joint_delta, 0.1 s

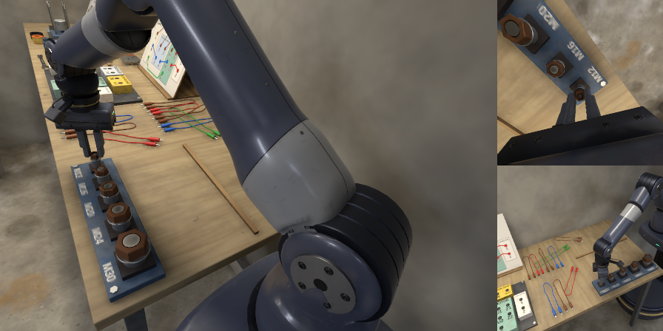R joints -11 58 58 0 63 -140, 634 109 69, 1 0 -100, 50 87 0, 19. Torso joints 550. Base. Camera 14 225 483, 55 -59 -59, -65 -75 15

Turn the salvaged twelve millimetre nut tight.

R500500501500500501481 B500500500
